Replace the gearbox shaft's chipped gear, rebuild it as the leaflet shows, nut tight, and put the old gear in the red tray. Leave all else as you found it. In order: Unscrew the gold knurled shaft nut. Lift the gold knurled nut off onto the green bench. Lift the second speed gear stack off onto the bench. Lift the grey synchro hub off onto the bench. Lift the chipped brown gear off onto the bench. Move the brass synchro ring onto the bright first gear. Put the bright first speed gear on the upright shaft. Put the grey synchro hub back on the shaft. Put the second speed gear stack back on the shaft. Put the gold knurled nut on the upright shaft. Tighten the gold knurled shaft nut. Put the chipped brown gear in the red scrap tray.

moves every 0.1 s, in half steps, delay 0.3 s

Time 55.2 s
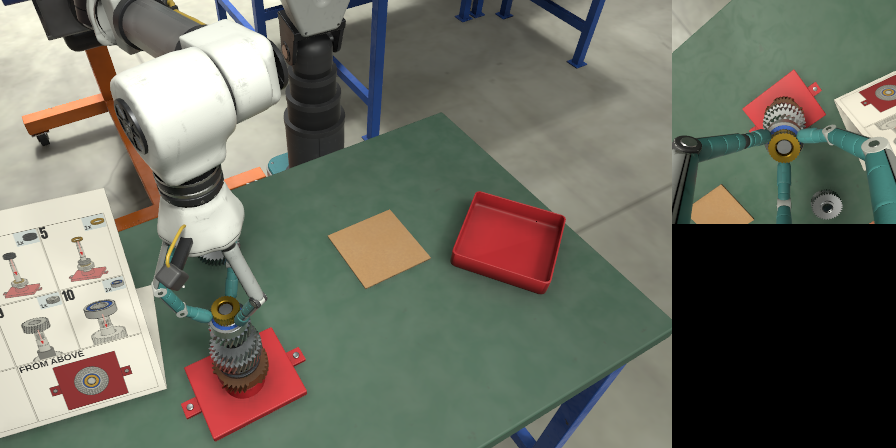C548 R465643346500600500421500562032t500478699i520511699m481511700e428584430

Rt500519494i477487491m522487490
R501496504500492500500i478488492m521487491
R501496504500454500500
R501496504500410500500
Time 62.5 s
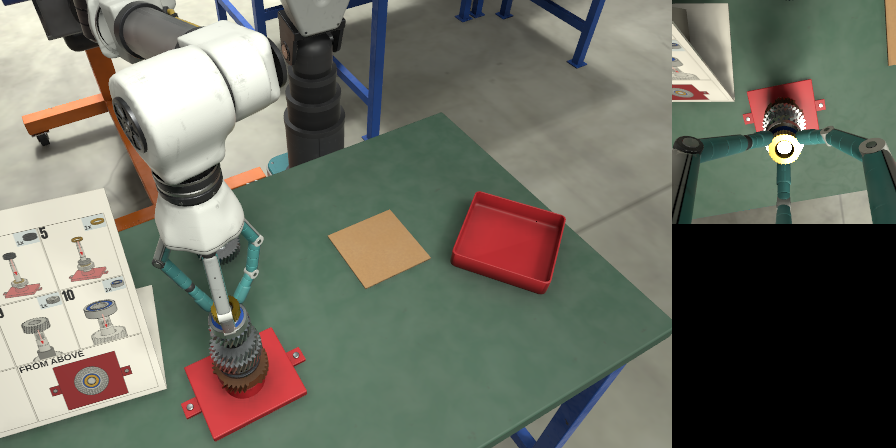C548 R465643346500600500599500489027t500481699i517510699m482510699e427588430

R502494506498360501500t500520493i474485489m528486489
R502492506500360500500t500523492i471483487m531484487e510506500
R502492506500360500500t500524491i470483486m532484486e512500499
R502490506500358500500e513500497
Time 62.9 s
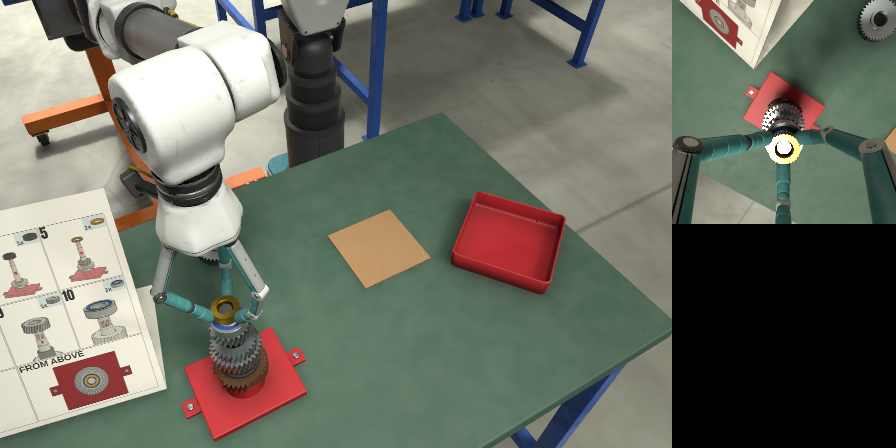C548 R465643346500600500580500560027t500481699i517510699m482510699e428588429

R502490506500358500500i470483487e512502499
R502488506500366500500e512504499
R500492507500402500500e510500500
R502494506500442500500e510504500
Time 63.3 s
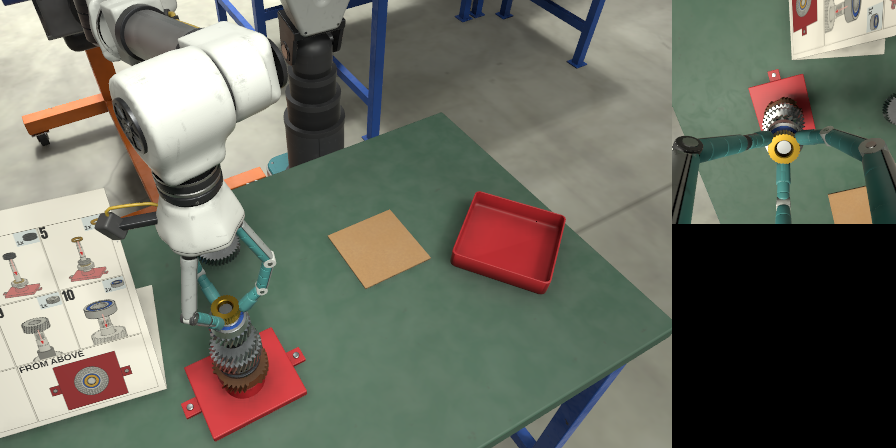C548 R465642346500600500516500599027t500481698i517510699m482510699e428588429

hold
Rt500520493i472484488m528483488
R501498504500498500500t500523492i468483486m530482486
hold
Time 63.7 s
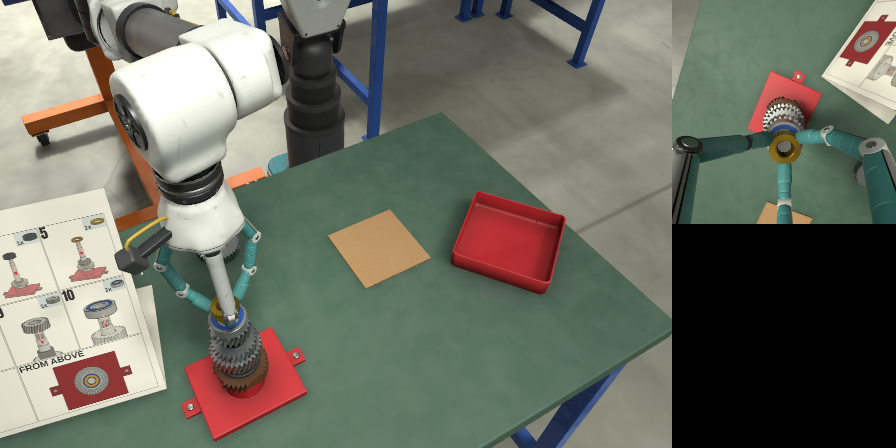C548 R465641346500600500459500591027t500481698i518510699m483511699e428588429

R499494506t500515496i477489492m521487492
R499488506t500516495i476488491m523487491
R500480507t500514496i479489492m520488492
Ri480490493m520489493
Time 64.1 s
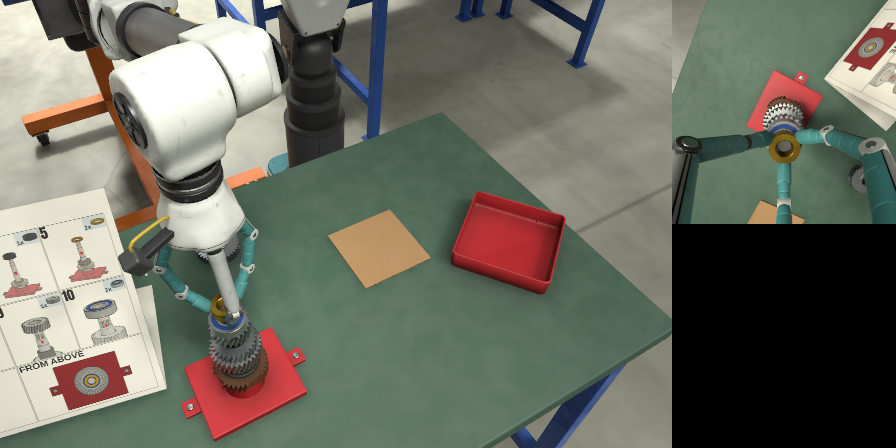C548 R465641346500600500455500589027t500481698i518510699m483510699e428588429

Rt500513496m519489493
R501494504
Rt500514496i479489492m521488492
Rt500516495i477488491m523487491
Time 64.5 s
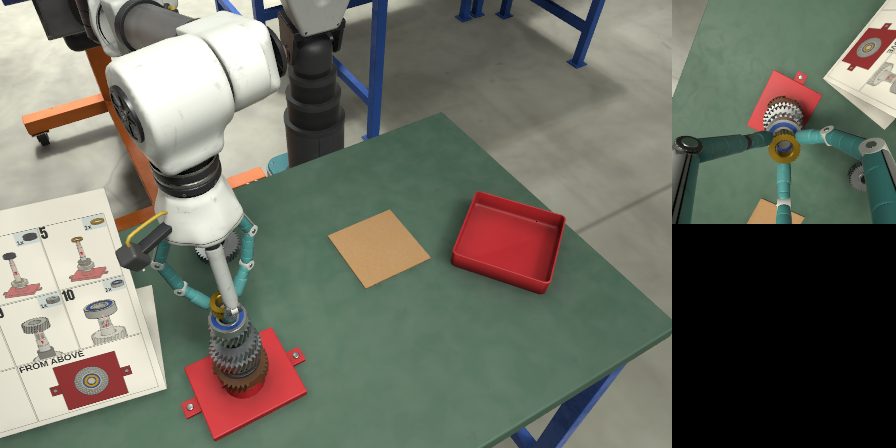C548 R465640346500600500455500589027t500481698i518510699m482510699e428587429

Rt500518494i475486489m526486489
R501492504500502500500t500519494i473486489m527485489
R502478506500510500500
R504460512500520500500
R514452532498532501500
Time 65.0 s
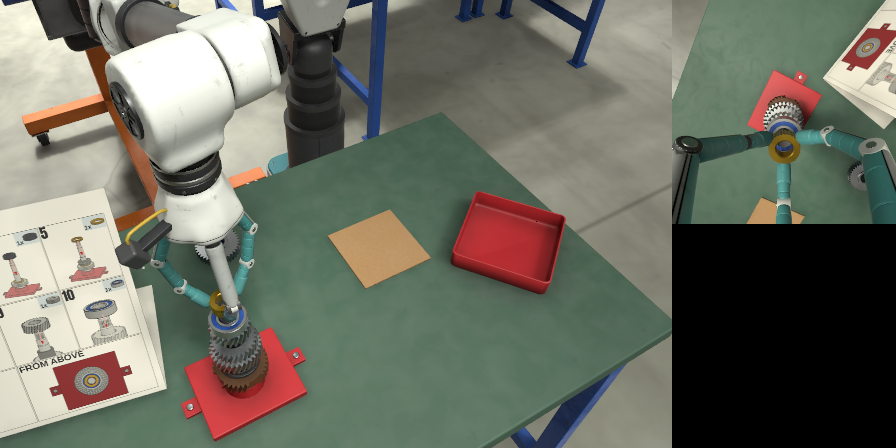C548 R465639346500600500455500589027t500481698i517510699m482510699e429587429

R526452553498542501500
R533464573500548500500
R539478584500550500500e449496512
R543492588500550500500e445496514
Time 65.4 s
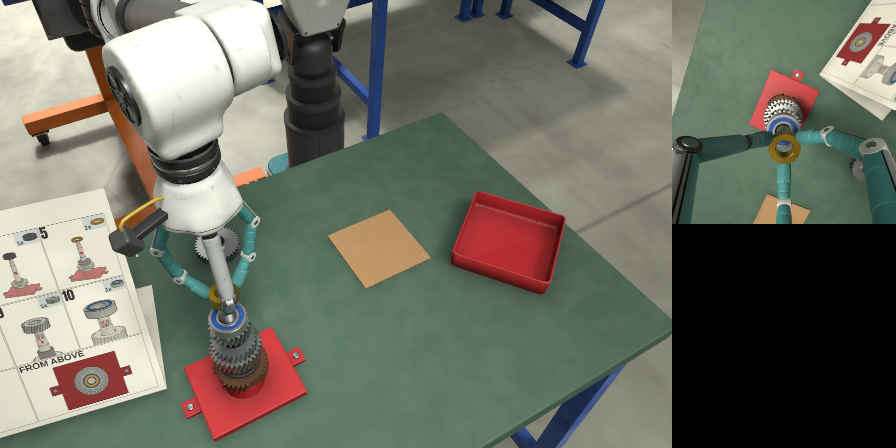C548 R465635347500600500463500593027t500481698i517510699m482510699e429585430

R544504590500550500500
R544518587502550499500
R539534581502552499500
R534552570502552499500
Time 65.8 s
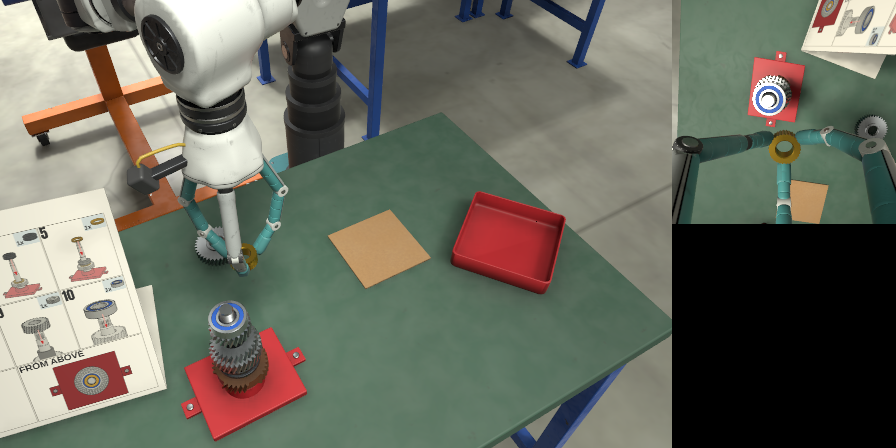C548 R471631358499600499488501599027t500481698i517510699m482510699e420584432

R529566561502552499500
R524576547502550499500
R518584537502550499500
R512588526502550499500e483532501
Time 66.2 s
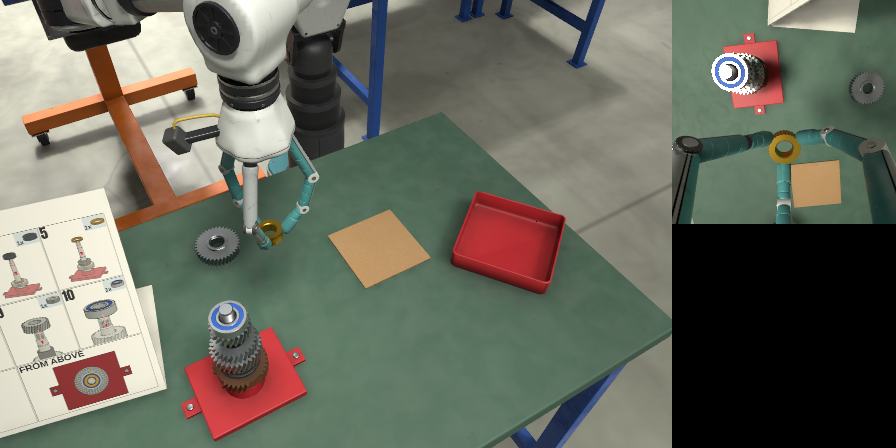C548 R477636371499600499516501599027t500481698i517510699m482510699e413586434

R509592518502550499500e486530501
R504592512502552499500
R502594509500552500500
R501594504500552500500
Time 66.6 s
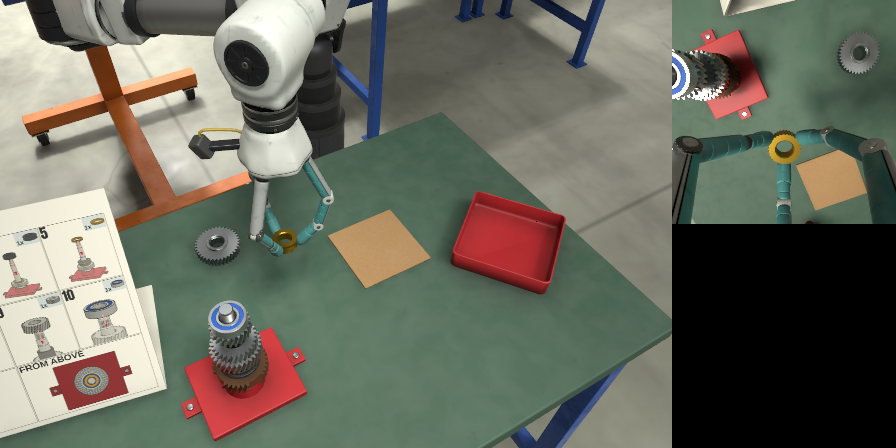C548 R480649377500600500542500591027t500481698i517510699m482510699e409591434

R500594503499550498500
R501594504499550498500
R500592503499550498500
R502586503500546500500e500532497
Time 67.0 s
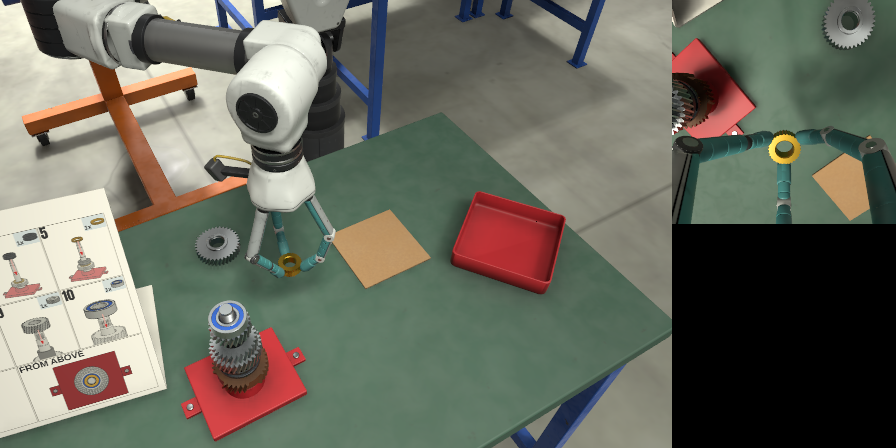C548 R481664378500600500566500575027t500481698i517510699m482510699e408596434

R501576502500540500500e505526496
R501560504500526500500
R500542503
R500524503
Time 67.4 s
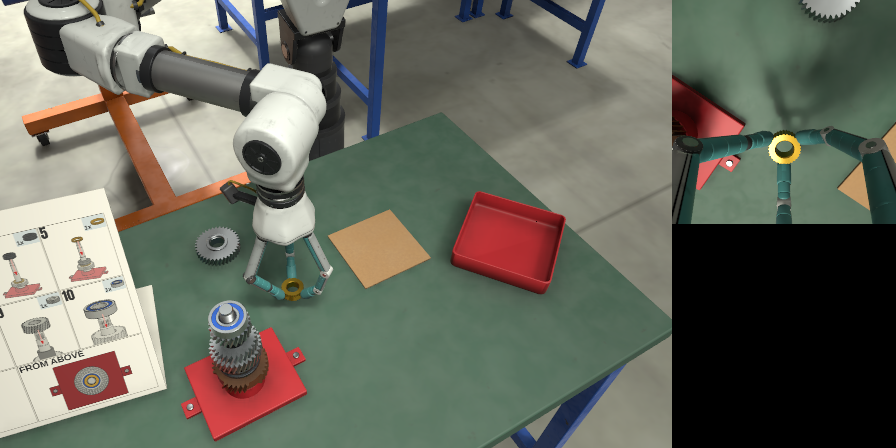C548 R481679378500600500584500555027t500481698i517510699m482510699e407602434

R500512503
hold
hold
Rt499514496i480489492m520488492
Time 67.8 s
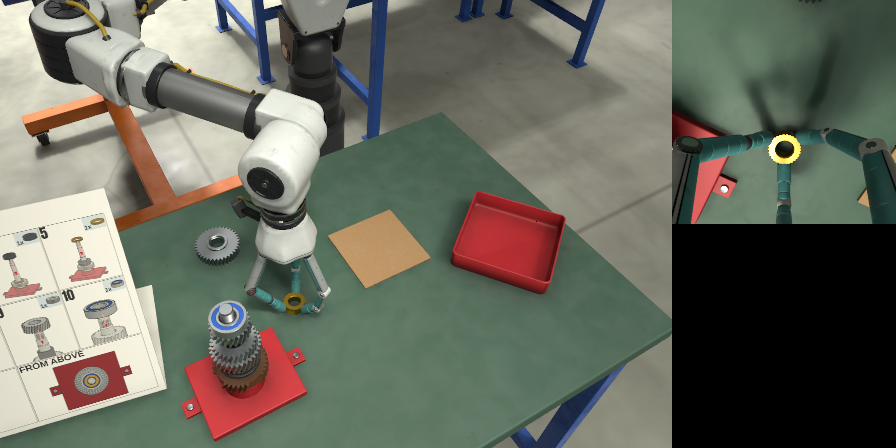C548 R481688378500600500589500545027t500481698i517510699m482510699e407605433

R502496503t500505499i493496498m507496498
Rt500499500i501500500m499500500
R501490502
R501476502i500501500m500501500
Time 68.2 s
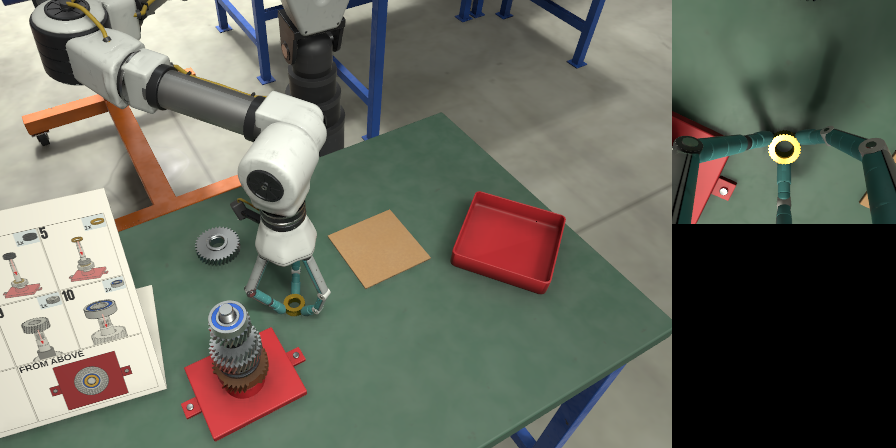C548 R481688378500600500589500545027t500481698i517510699m482510699e407605433

R500454503t500499500i501501500m499501500
R500422503t500495500i504503500m496503500
R501396504t500487501i511506500m490506500
R502374503t500483501i514508500m487507500e504456502
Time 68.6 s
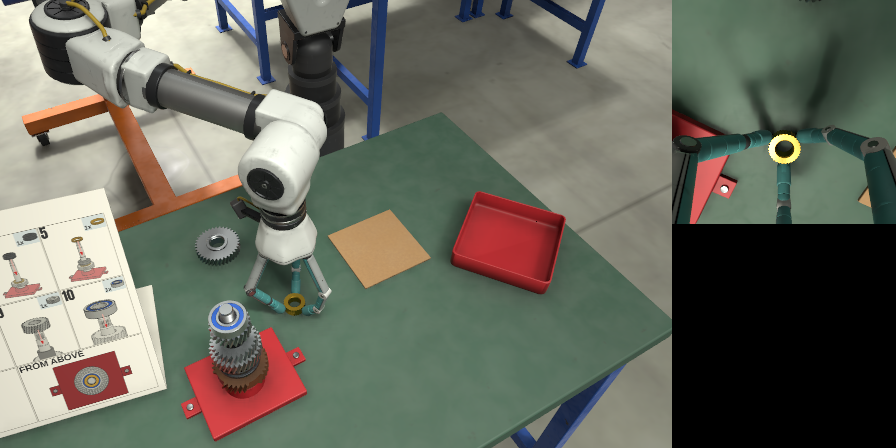C548 R481687378500600500589500545032t500479699i519511700m480512700e407605433

R502360503t500482501i515508500m485508500e507448502
R500352500t500488500i510506500m489506500e516440501
R496350495
R488352481
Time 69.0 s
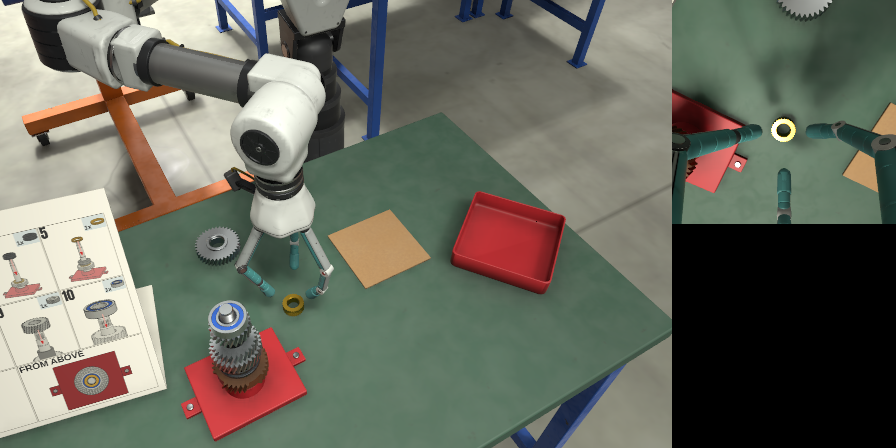C548 R481671378501600500589499545059t500464700i531518700m469518700e407600434

R482362466
R469380440i501500500
R457404417
R445436396e566474484
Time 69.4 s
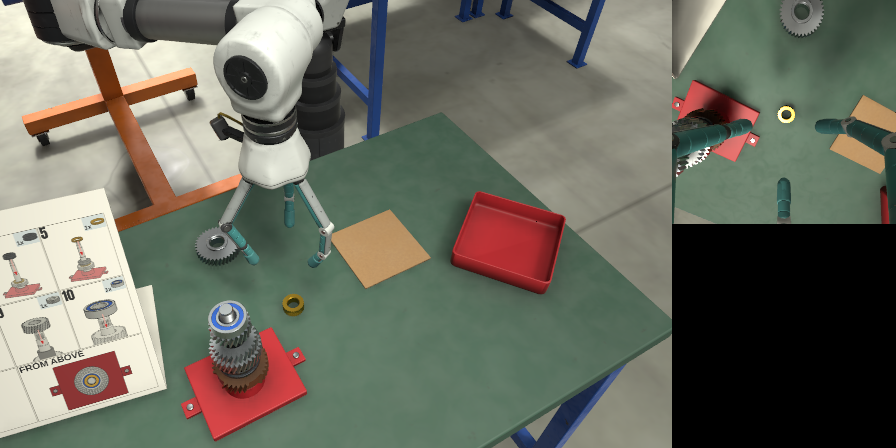C548 R480648376501600500589499545078t500455700i539523700m461523700e409591434

R439468385e580486479
R441510387e581502478
R446548400e574520478
R463588432
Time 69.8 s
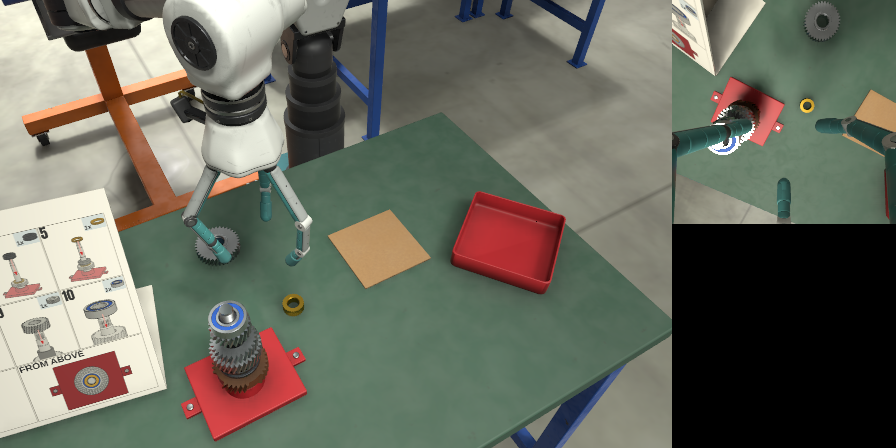C548 R473634362501600501589499545078t500455700i539522700m461523700e416585433

R478616464
R490628487
R495624496
R500600503e483544498
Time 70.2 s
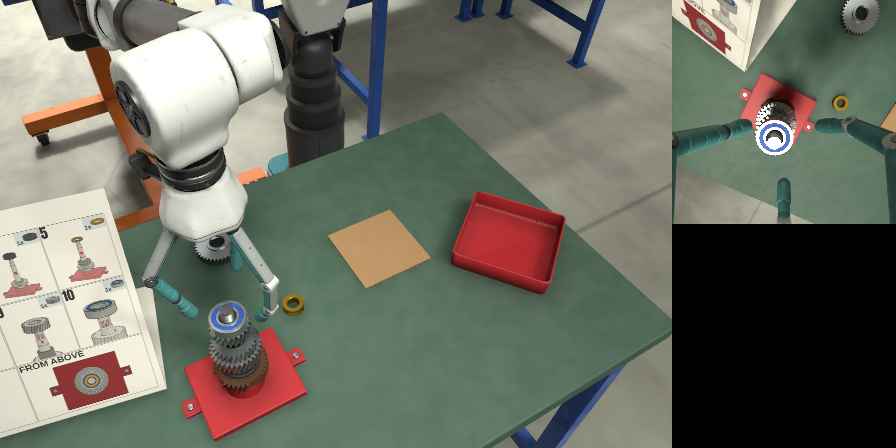C548 R466642347501600501589499545078t500455700i539522700m461523700e427586430

R501572504t500503500i497499500m503499500
R501542504i496498500m504498500
R501522504t500510499i487493498m512493498
Rt500501500i499499500m501499500
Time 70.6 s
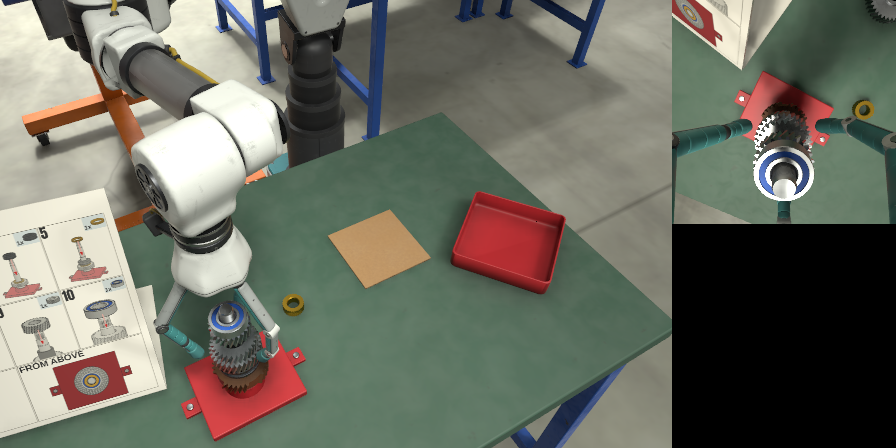C548 R465661346500600501589500545078t500455700i539522700m461523700e424595429

Rt500501500i501501500m499500500
Rt500498501i503501501
Rt500503500i498498500m502499500
Rt500505500i496497500m504498500
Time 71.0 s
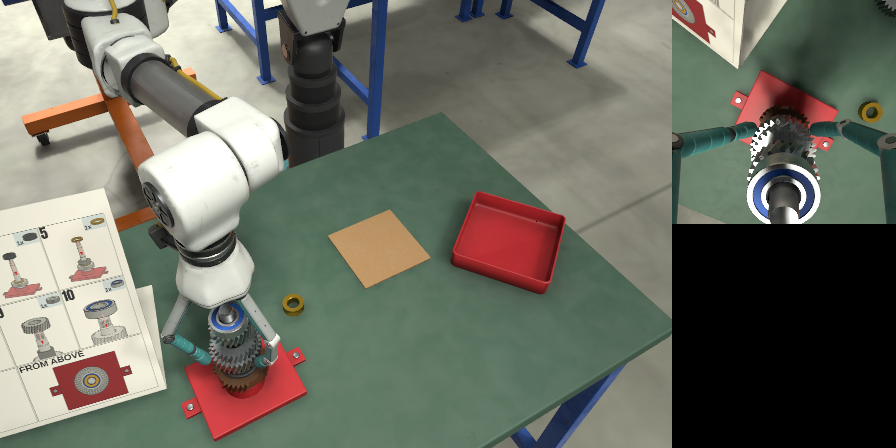C548 R465665346500600500589500545067t500460699i534520699m465520699e423597429

Rt500506500
Rt500501500i498499500m502499500
Rt500509498i488494498m512493498
Rt500517496i478488495m522488495
